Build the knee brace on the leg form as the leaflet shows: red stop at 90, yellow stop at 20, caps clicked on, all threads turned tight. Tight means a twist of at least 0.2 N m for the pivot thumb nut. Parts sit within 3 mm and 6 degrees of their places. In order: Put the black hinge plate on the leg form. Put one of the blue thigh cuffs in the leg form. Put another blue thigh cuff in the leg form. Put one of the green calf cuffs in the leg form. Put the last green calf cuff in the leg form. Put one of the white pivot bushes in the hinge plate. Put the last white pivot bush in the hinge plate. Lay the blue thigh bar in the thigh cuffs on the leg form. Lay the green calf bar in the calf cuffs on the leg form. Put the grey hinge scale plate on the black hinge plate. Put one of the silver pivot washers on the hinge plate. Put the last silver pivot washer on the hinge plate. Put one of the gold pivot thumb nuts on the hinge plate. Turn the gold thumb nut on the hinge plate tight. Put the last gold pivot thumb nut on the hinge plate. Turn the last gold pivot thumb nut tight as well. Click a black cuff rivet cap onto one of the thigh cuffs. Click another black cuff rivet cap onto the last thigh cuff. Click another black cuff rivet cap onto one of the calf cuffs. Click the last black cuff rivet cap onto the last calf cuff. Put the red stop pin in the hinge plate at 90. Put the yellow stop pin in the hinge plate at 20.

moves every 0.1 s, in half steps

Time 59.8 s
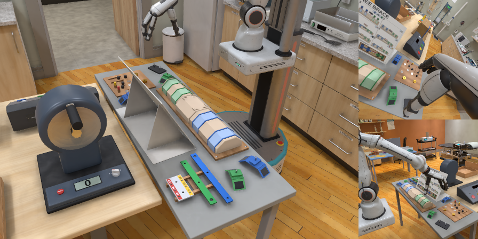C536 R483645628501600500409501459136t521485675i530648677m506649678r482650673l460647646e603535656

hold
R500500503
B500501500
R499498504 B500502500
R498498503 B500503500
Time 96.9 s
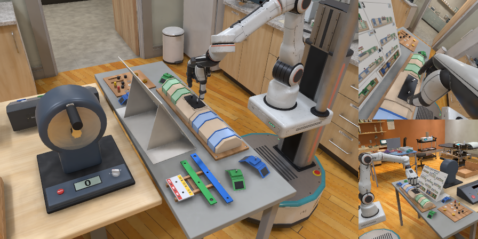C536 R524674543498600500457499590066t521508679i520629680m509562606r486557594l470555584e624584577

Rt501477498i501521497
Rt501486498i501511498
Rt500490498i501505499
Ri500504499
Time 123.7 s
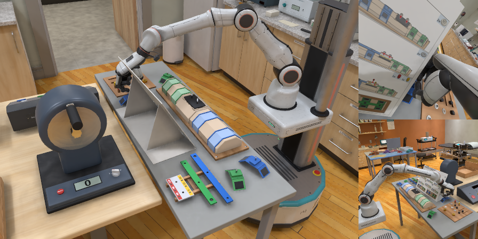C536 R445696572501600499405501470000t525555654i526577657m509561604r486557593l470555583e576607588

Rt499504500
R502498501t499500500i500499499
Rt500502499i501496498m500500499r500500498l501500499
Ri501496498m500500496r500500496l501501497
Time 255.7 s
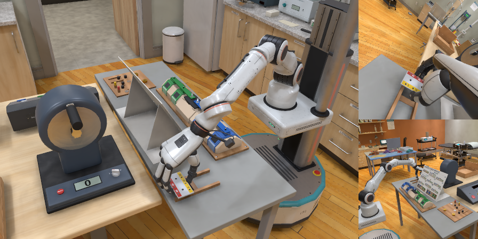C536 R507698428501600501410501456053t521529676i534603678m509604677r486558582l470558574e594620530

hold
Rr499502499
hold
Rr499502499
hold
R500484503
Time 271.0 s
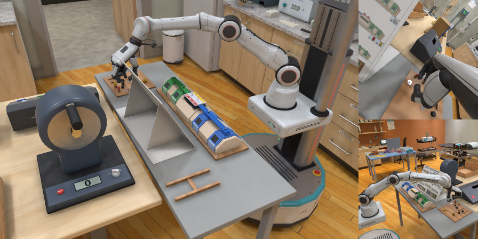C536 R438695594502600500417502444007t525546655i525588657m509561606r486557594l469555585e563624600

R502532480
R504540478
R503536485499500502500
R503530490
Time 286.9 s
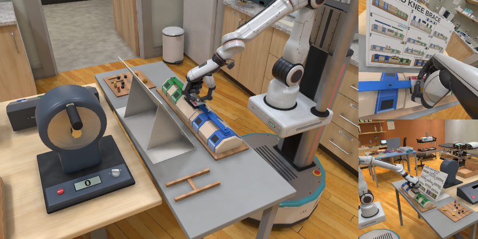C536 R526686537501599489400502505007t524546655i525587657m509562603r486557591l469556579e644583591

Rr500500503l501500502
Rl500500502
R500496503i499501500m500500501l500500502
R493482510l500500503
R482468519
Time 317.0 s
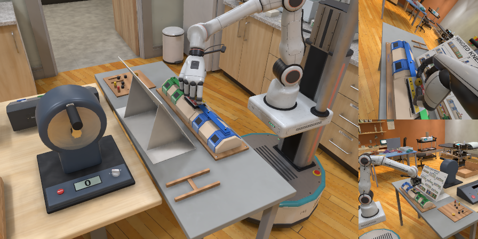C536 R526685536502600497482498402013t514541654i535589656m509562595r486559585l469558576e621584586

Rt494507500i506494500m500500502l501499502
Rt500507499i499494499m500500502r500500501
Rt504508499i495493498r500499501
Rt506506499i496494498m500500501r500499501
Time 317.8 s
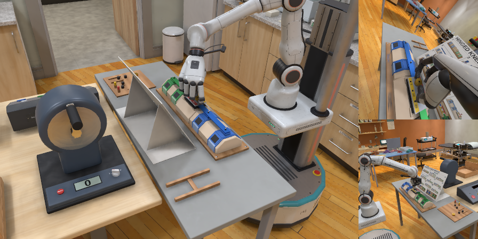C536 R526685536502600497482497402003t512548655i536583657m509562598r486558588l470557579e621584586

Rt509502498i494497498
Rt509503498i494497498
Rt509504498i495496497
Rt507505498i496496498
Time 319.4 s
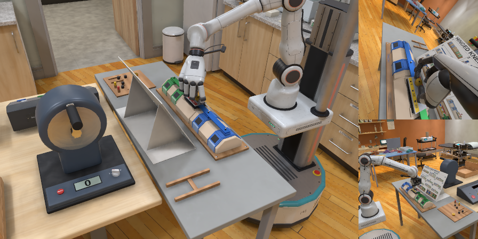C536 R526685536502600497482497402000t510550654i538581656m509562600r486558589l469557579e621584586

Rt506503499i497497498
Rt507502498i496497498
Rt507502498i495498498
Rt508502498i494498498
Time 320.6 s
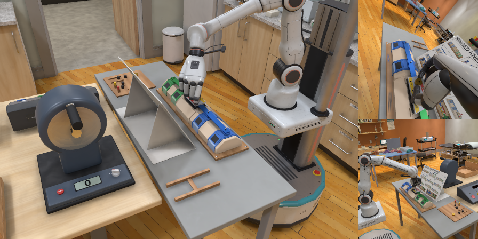C536 R526685537502600497482497402014t524541654i525590656m509562600r486558589l469557579e621584586

Rt489501500i510499500
Rt486505500i513495500
Rt489506500i511494500
Rt495506500i504494500
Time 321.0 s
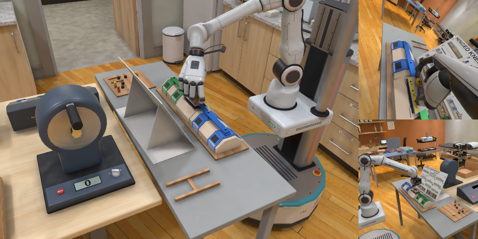C536 R526685536502600497482497402010t511543654i538587656m509562600r486558589l469557579e621584586

Rt502507499i498494499
Rt505508499i495493498
Rt506505499
Ri497496498
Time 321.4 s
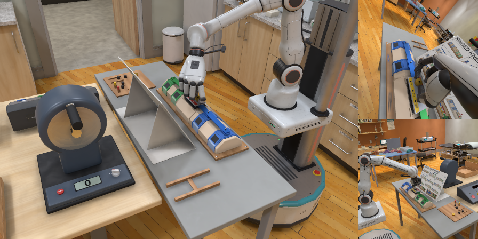C536 R526685536502600497482497402000t510550654i538581656m509562600r486558589l469557579e621584586

Rt505502499i496497498
Rt506502499i495498498
Rt508501498i495498498
Rt509502498i495498498
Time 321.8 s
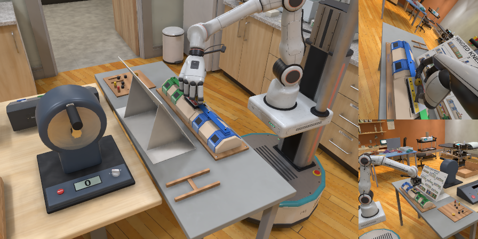C536 R526685536502600497482497402004t514548654i534583656m509562600r486558589l469557579e621584586

Rt509502498i494497498
Rt508503498i494497498
Rt507504498
Rt504499500i498501500
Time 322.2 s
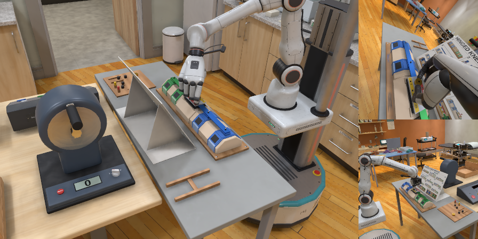C536 R526685536502600497482497402008t522545654i526585656m509562600r486558589l469557579e621584586

Rt502496500i499504500
Rt501495500i500505500
Rt497496500i503504500
Rt491499500i508501500
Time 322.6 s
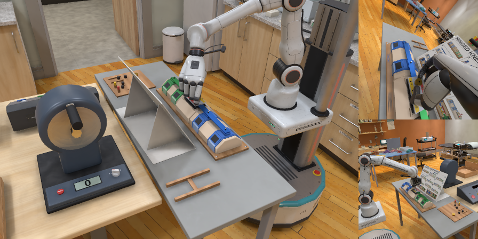C536 R526685536502600497482497402015t524540654i526590656m509562600r486558589l469557579e621584586

Rt486503500i512497500
Rt487506500i512494500
Rt493507500i507494500
Rt499507500i500494499
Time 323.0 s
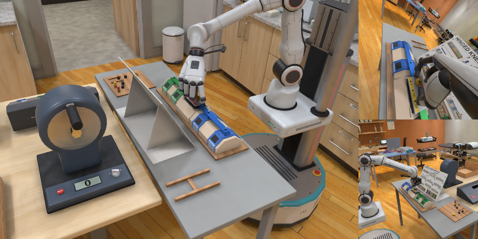C536 R526685536502600497482497402007t508545654i541585656m509562600r486558589l469557579e621584586

Rt504508499i496493498
Rt505507499i495493498
Rt505504499i497496499
Rt505502499i497497499
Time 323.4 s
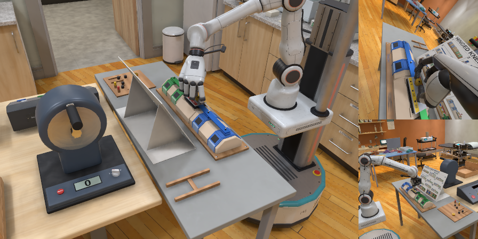C536 R526685536502600497482497402000t511550654i538581656m509562600r486558589l469557579e621584586

Rt506502498i496498498
Rt507501498i495498498
Rt508502498i494498498
Rt509502498i494498498
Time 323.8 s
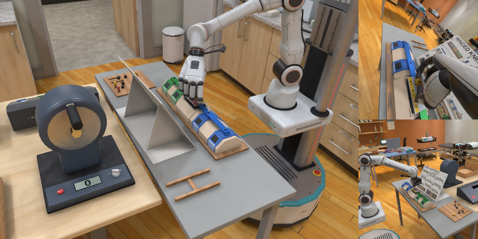C536 R526685536502600497482497402005t515547654i532584656m509562600r486558589l469557579e621584586

Rt509503498i495497498
Rt508504498i496496498
hold
Rt502497500i498503500
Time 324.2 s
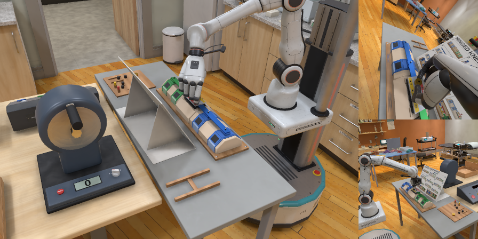C536 R526685536502600497482497402008t523544654i526585656m509562600r486558589l469557579e620584586

Rt501495500i499506500
Rt500495500i501505500
Rt494498500i506502500
Rt488502500i511498500
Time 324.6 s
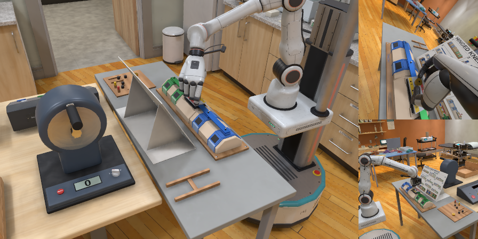C536 R526685536502600497482497402015t522540654i528591656m509562600r486558589l469557579e621584586

Rt486505500i513495500
Rt490506500i509494500
Rt497506500i503494500
Rt503507499i498493498
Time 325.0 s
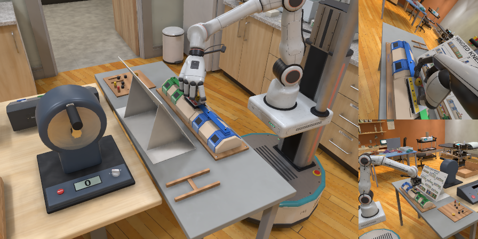C536 R526685536502600497482497402007t508545654i541585656m509562600r486558589l469557579e621584586

Rt505508499i495493498
Rt505505499
Rt505503499
Rt506502499i497497498
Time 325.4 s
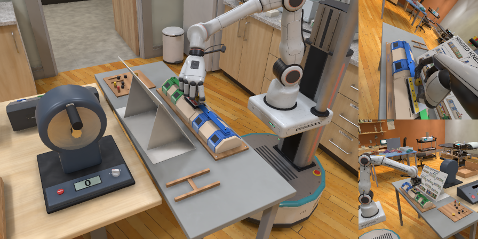C536 R526685536502600497482497402000t511550654i537581656m509562600r486558589l469557579e621584586

Rt507502499i496498498
R502500501t508502499i494498498
Rt509502498i494498498
Rt509502498i494497498
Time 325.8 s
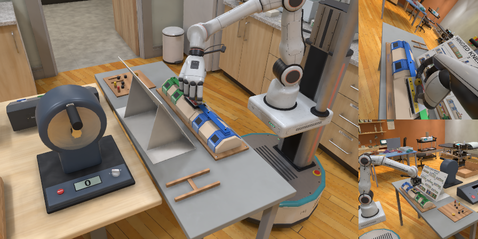C536 R526685536502600497482497402005t517546655i532584656m509562600r486558589l469557579e621584586

Rt508503498i495497498
Rt507504498
Rt503499500i498502500
Rt501496500i499505500
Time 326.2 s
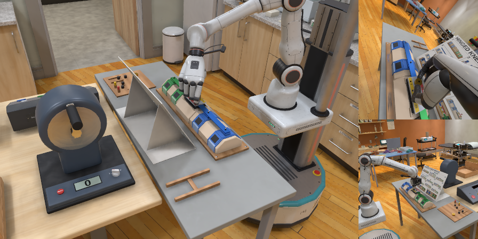C536 R526685536502600497482497402009t524544654i526586656m509562600r486558589l469557579e621584586

Rt500495500i499505500
Rt496496500i503503500
Rt491500500i509499500
Rt486504500i513496500
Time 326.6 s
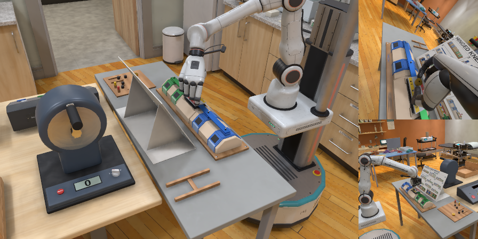C536 R526685537502600497482497402015t519540654i530590656m509562600r486558589l469557579e621584586

Rt488506500i512494500
Rt494506500i506494500
Rt501507499i499494499
Rt504508499i495493498
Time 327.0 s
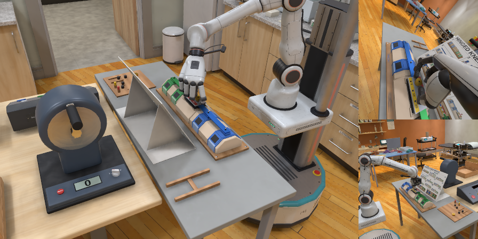C536 R526685536502600497482497402004t509547654i540583656m509562600r486558589l469557579e621584586

Rt506506499i496494498
Ri497496499
Rt505502499i497497498
Rt506502499i495498498
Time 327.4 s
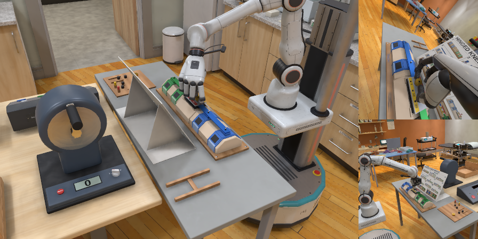C536 R526685536502600497482497402001t512550654i537581656m509562600r486558589l469557579e621584586

Rt508501499i495498498
Rt508502498i494498498
Rt509502498i494497498
Rt508503498i494497498
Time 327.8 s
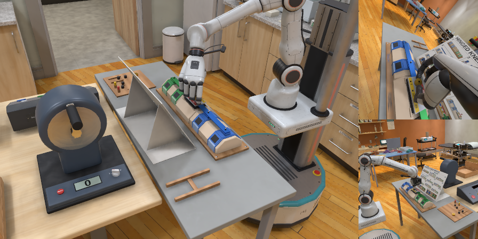C536 R526685536502600497482498402006t518546654i530585656m509562600r486558589l469557579e621584586

Rt508504498
Rt504499500i497501500
Rt502497500i499503500
Rt501495500i500505500
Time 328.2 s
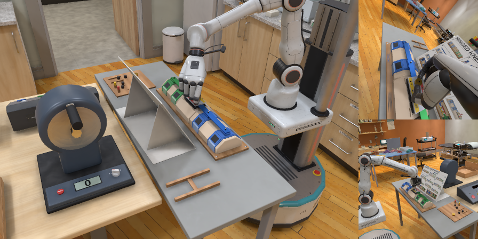C536 R526685536502600497482497402010t524543654i525587657m509562600r486558589l469557579e621584586

Rt498496500i502504500
Rt493498500i507501500
Rt488503500i512497500
Rt487506500i513495500
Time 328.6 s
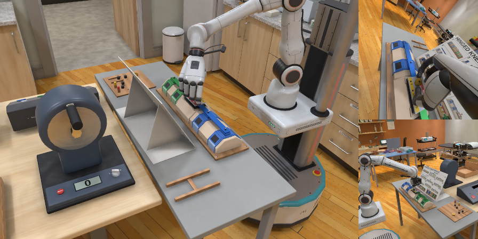C536 R526685537502600497482497402015t519540654i531590657m509562600r486558589l469557579e621584586

Rt491506500i508494500
Rt497506500i501494499
Rt503507499i496493498
Rt505508499i495493498
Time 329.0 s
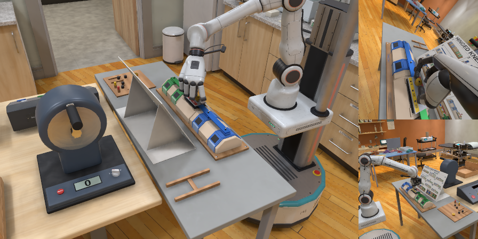C536 R526685536502600497482497402002t509549654i539581656m509562600r486558589l469557579e621584586

Rt505504499
Rt505503499i497497499
Rt506502498i496498498
Rt507502498i495498498
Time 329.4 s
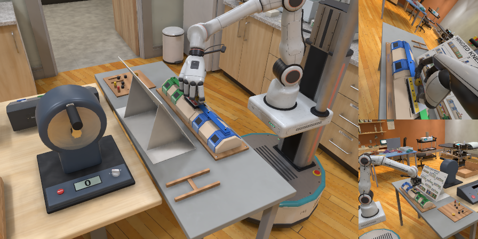C536 R526685536502600497482497402002t512549654i536581656m509562600r486558589l469557579e621584586

Rt509502498i495498498
Rt509502498i495498498
Rt509503498i495497498
Rt508504498i495497498
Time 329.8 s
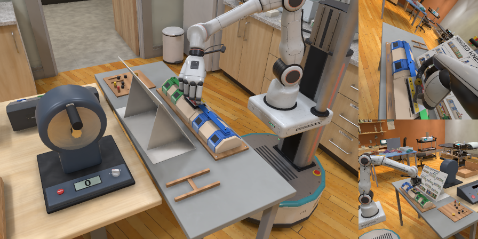C536 R526685536502600497482497402007t518545654i530584656m509562600r486558589l469557579e620584586

hold
Rt503498500i498502500
Rt501495500i499505500
Ri500505500
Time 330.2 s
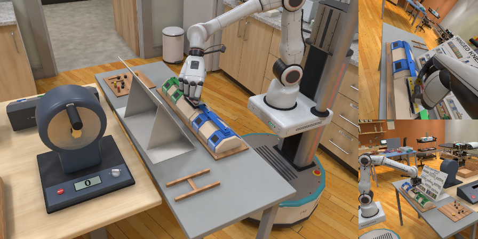C536 R526685537502600497482497402011t524542654i525588656m509562600r486558589l469557579e621584586

Rt495497500i504503500
Rt489501500i510499500
Rt486505500i513495500
Rt489506500i511494500
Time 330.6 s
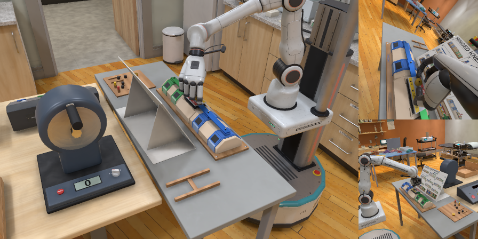C536 R526685536502600497482497402012t513542654i536588656m509562600r486558589l469557579e621584586

Rt496506500i505494500
Rt502507499i499494499
Rt505508499i495493498
Rt505505499
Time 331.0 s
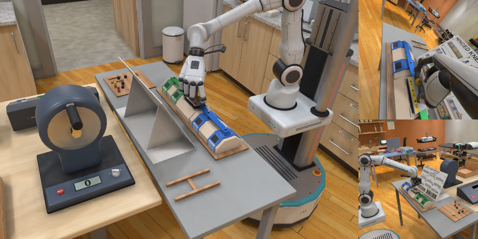C536 R526685537502600497482497402000t510550654i539581656m509562600r486558589l469557579e621584586

Rt505503499i497497498
Rt505502499i496497498
Rt506502499i495498498
Rt508501499i495498498
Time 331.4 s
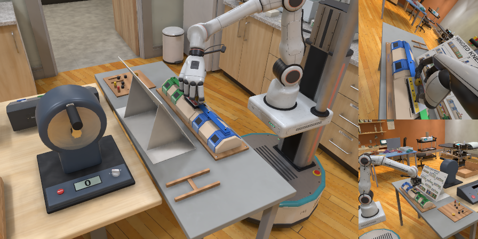C536 R526685536502600497482497402002t513549654i535582656m509562600r486558589l469557579e621584586

Rt509502498i495498498
Rt509503498i495497498
Rt508504498i494497498
Rt507504498
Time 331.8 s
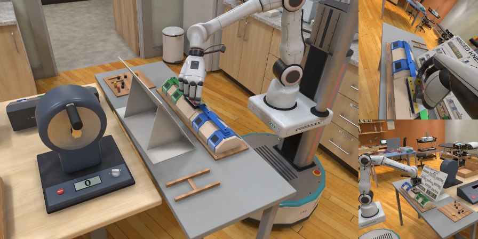C536 R526685537502600497482497402007t521545654i528585656m509562600r486558589l469557579e621584586

Rt504499500i497501500
Rt502496500i499504500
Rt501495500i500505500
Rt497496500i503504500
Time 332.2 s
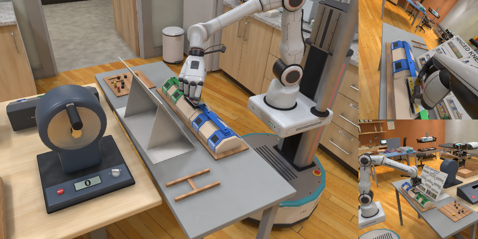C536 R526685537502600497482497402013t524541654i525589656m509562600r486558589l469557579e621584586

Rt491499500i508500500
Rt486503500i512496500
Rt487506500i512494500
Rt493507500i507494500
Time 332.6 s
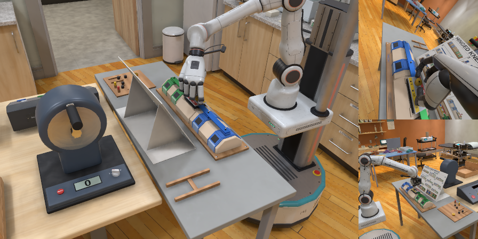C536 R526685536502600497482497402010t510543654i539587657m509562600r486558589l469557579e621584586

Rt500507499i501494499
Rt504508499i496493498
Rt505507499i495493498
Rt505503499i497496498
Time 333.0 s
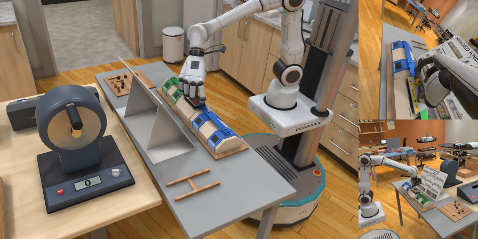C536 R526685536502600497482497402000t510550654i538580656m509562600r486558589l469557579e621584586

Rt505502499i497497498
Rt506502499i496498498
Rt507501499i494498498
Rt508501498i494498498
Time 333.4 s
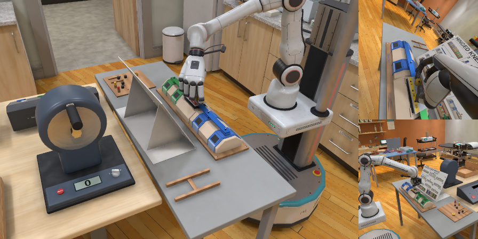C536 R526685536502600497482497402003t514548654i535583656m509562600r486558589l469557579e621584586

R502500501t509502498i494498498
Rt509503498i495497498
Rt508504498i496496498
Ri497496498
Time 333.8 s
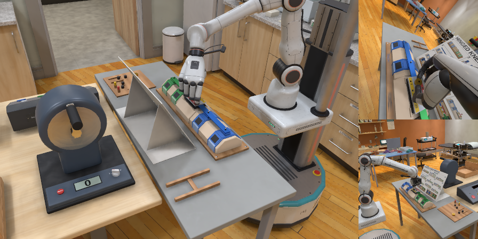C536 R526685536502600497482497402008t522545654i527585656m509562600r486558589l469557579e621584586

Rt502497500i498503500
Rt501495500i499506500
Rt499495500i501505500
Rt494498500i506502500
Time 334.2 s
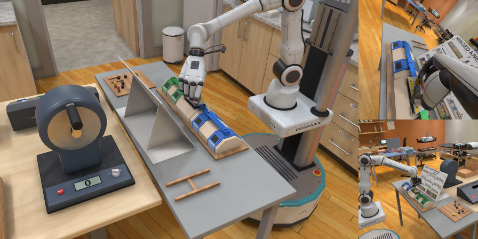C536 R526685537502600497482497402014t524541654i525590656m509562600r486558589l469557579e621584586

Rt488502500i511498500
Rt486505500i513495500
Rt490506500i509494500
Rt497506500i503494500
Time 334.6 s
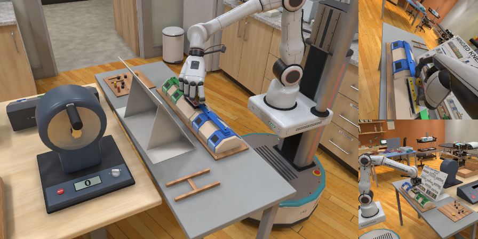C536 R526685537502600497482497402009t508544654i540586656m509562600r486558589l469557579e621584586

Rt503507500i498493499
Rt505508499i495492498
Rt505505499i496495498
Rt505503499
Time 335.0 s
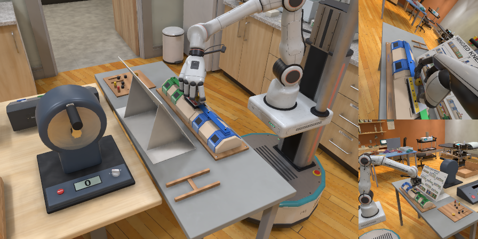C536 R526685536502600497482497402000t510550654i538580656m509562600r486558589l469557579e621584586

Rt506502499i497498498
Rt507502498i495498498
Rt508502498i494498498
Rt509502498i494498498
